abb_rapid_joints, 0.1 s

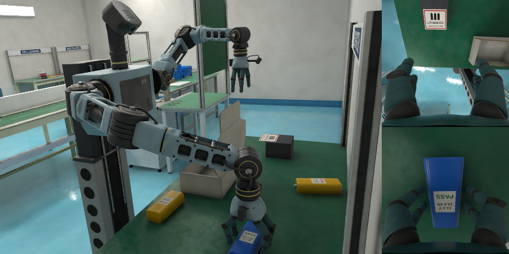R joints 83 30 -105 48 99 -72 24, 606 -280 28, 0 2 -100, 99 -11 0, 75, tips 19 -46 131, 19 45 131, -19 45 131, -19 -45 131. L joints -9 129 16 104 -52 86 -69, 420 358 321, 0 0 -100, 0 -100 0, 112, tips 19 66 131, 19 -66 131, -19 -66 131, -19 66 131. Torso joints 689. Base. Camera 771 -930 543, -41 87 -29, 91 41 -7
T_ROB_R: MoveAbsJ [83.1,29.6,-105.2,48.1,99.3,-71.7,23.9], vmax, fine, tool0;
T_ROB_R: g_MoveTo 74.7;
T_ROB_R: Set_thumb [18.6,-45.5,131.2];
T_ROB_R: Set_index [18.6,45.4,130.8];
T_ROB_R: Set_middle [-18.6,45.4,130.8];
T_ROB_R: Set_ring [-18.6,-45.4,130.8];
T_ROB_L: MoveAbsJ [-8.8,128.7,16.3,103.5,-51.7,85.6,-69.2], vmax, fine, tool0;
T_ROB_L: g_MoveTo 111.7;
T_ROB_L: Set_thumb [18.6,66.1,131.0];
T_ROB_L: Set_index [18.6,-66.1,131.0];
T_ROB_L: Set_middle [-18.6,-66.1,131.0];
T_ROB_L: Set_ring [-18.6,66.1,131.0];
Set_torso [689.0];
Set_base [0.0,0.0,0.0];

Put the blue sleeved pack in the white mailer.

T_ROB_R: MoveAbsJ [82.4,29.4,-105.1,47.5,99.1,-71.1,23.6], vmax, fine, tool0;
T_ROB_R: g_MoveTo 74.9;
T_ROB_R: Set_thumb [18.6,-45.7,130.4];
T_ROB_R: Set_index [18.6,45.4,131.6];
T_ROB_R: Set_middle [-18.6,45.4,131.6];
T_ROB_R: Set_ring [-18.6,-45.4,131.6];
Set_base [0.0,-0.1,0.0];
